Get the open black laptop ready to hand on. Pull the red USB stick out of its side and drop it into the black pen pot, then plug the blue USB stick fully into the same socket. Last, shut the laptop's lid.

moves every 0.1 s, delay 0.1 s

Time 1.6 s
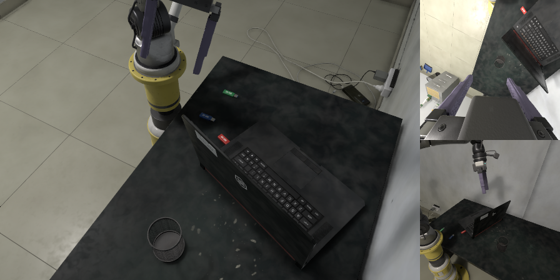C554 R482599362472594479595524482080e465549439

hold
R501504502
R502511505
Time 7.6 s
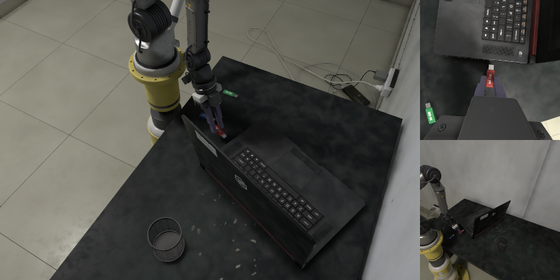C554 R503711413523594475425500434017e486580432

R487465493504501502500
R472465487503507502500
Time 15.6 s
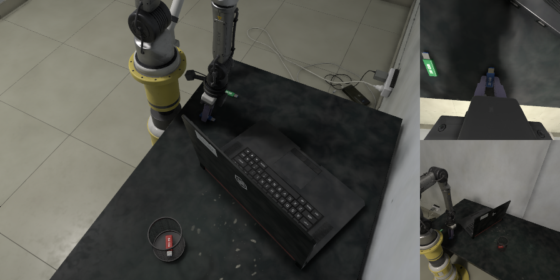C554 R494720432482598510453500412017e501586429

R507486485500506500500
R509487476500510500500
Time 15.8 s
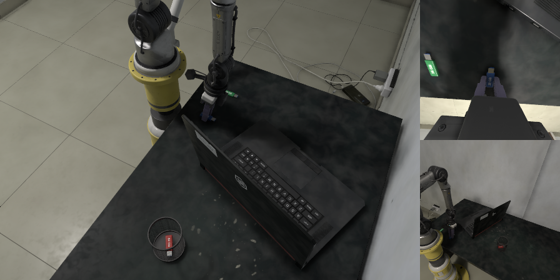C554 R495718431482598510451500413017e499584429

R512493469500511500500
R514500466500511501500
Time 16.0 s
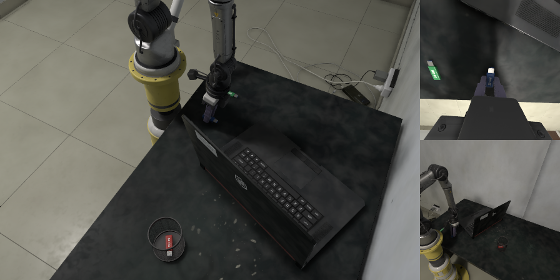C554 R497715426483598511445500416017e497581426

R513505472500508501500
R511507479499505500500
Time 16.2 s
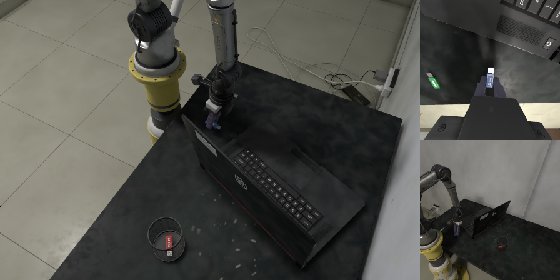C554 R500714419484598513438500421017e497582421

R509507486
R507507490
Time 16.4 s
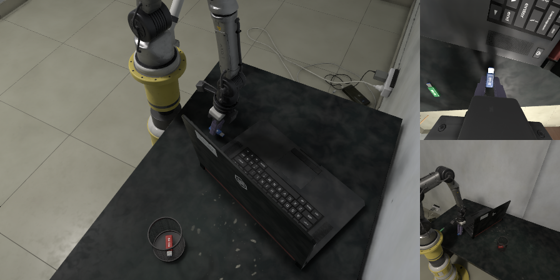C554 R502716414484598514435500424017e498584418

R504504495
R502501499
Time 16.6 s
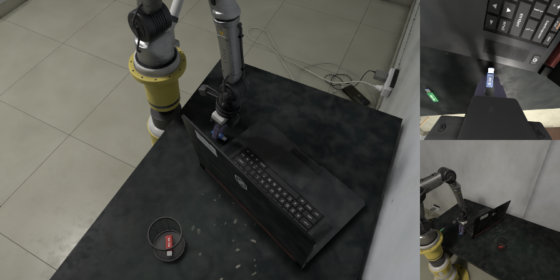C554 R504717412484598513435500424017e499586416

hold
hold
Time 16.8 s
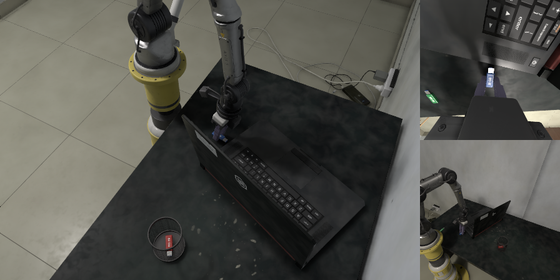C554 R504718412484598513435500424017e499586416

R502500498
R504500495
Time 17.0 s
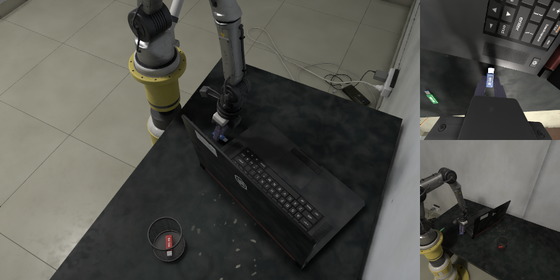C554 R504718412484598513435500424017e499586416

R504500495
R503501496
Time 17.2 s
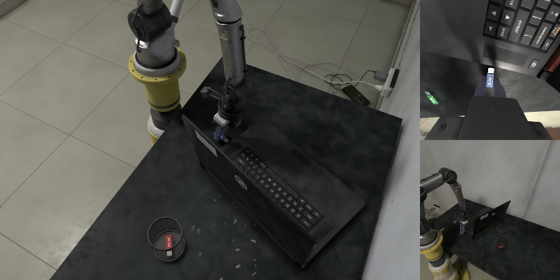C554 R505718411484598513435500424017e500586416

R502501497
R502501498
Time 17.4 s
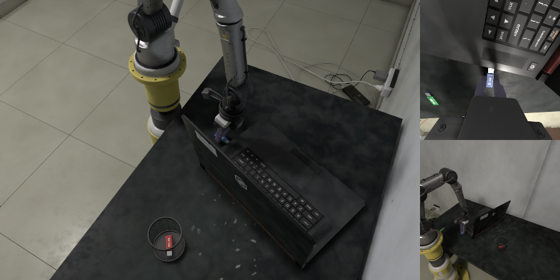C554 R506718410484598513435500424017e500587415

R502501498
R502501498
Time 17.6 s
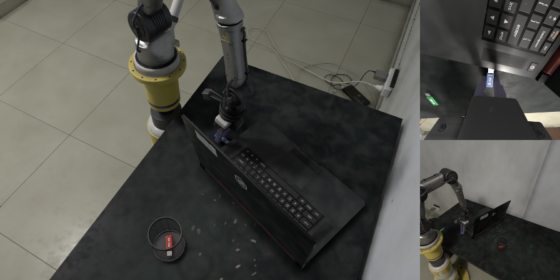C554 R506718410484598513435500424017e500587415

R501500498500501499500
R501500497500502499500
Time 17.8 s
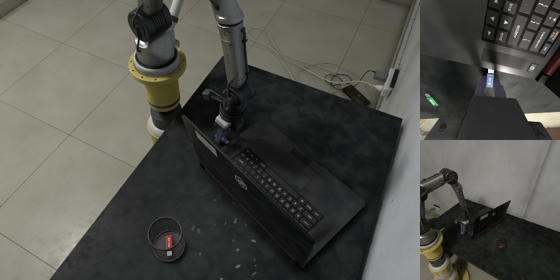C554 R506718410484598514435500424017e500587415

R501499497499503500500
R501498497499503500500
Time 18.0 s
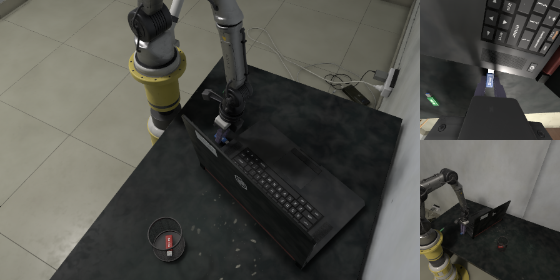C554 R506718409484598514434500425017e500587414

R502498499500504500500
R503498499500506499500
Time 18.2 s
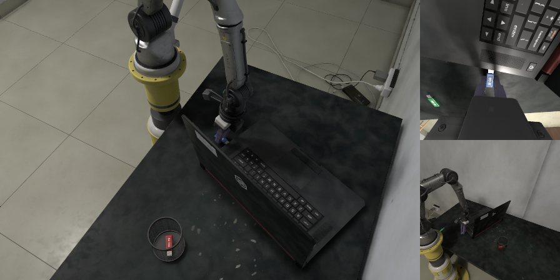C554 R506718409484598514433500426017e500587414

R504499499499506499500
R504499499499506499500
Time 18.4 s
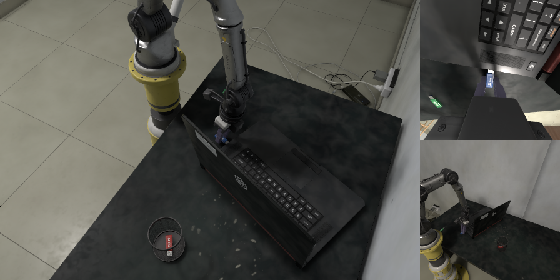C554 R506718409485598516430500429017e500587414

R504499499499505500500
R504499498
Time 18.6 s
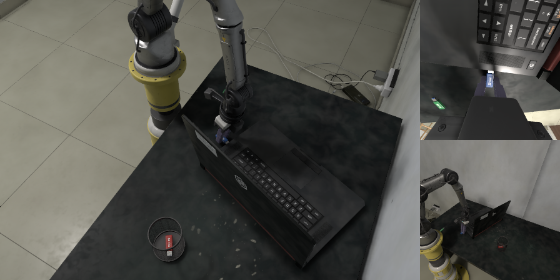C554 R507718409485598516427500431017e500587414

hold
hold
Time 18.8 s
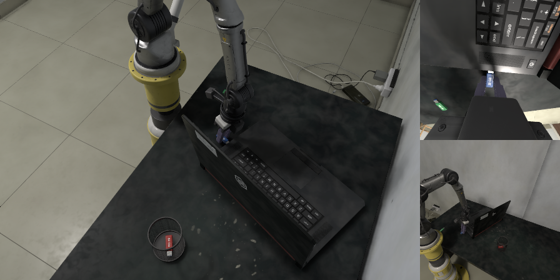C554 R507718409485598516425499434017e500587414

hold
R503499496
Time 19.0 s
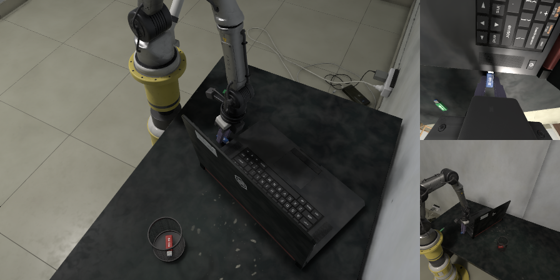C554 R507718409485598516425499434017e500587414

R505500494
R506500493
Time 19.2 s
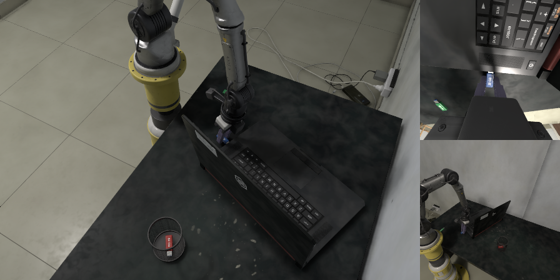C554 R507718409485598516425500434017e500587414

R507500492
R508500491
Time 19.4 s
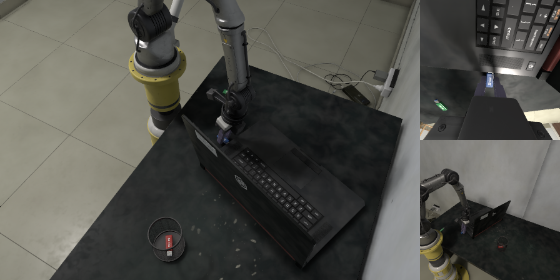C554 R508718409485597517425500434017e500588413

R507500491
R506500493
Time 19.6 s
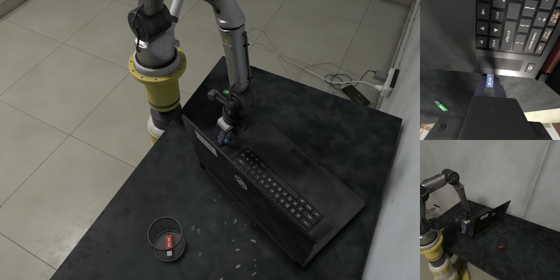C554 R508718408485597517425500434017e501588413

R506500493498500498500
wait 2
R504500495
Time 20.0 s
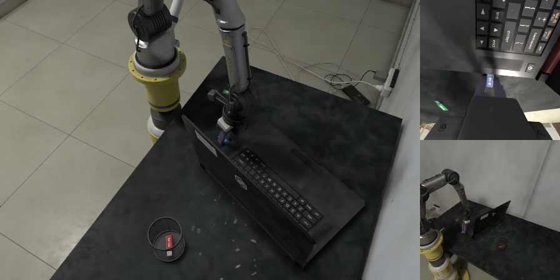C554 R508718408485597517425500434017e501588413

R502500498
R500500499
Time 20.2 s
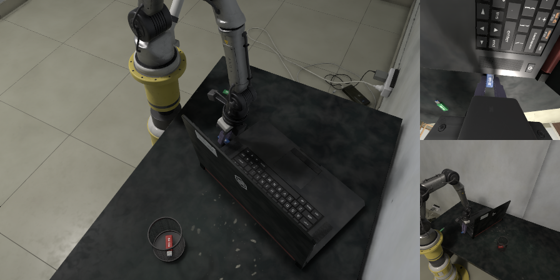C554 R508718408485597517425500434017e500588413

R499500501
hold
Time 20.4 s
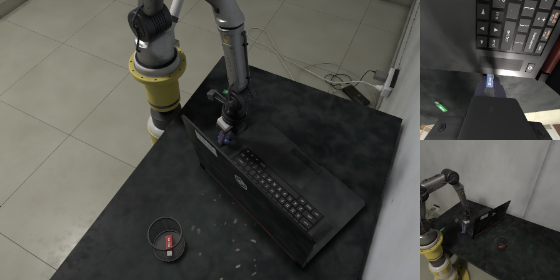C554 R508718408486598516425500434017e500588413

hold
R500500500500500500519
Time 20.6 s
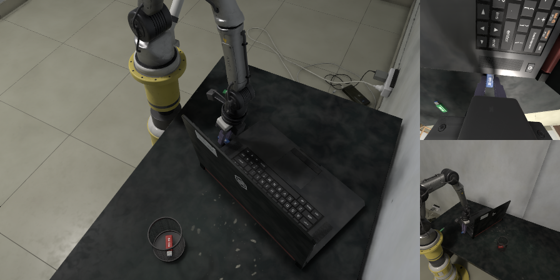C554 R508718408486598515425500434017e500588413

hold
hold
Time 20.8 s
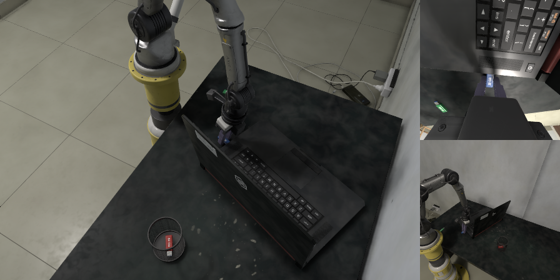C554 R508718408486598515425500434018e500588413

hold
hold
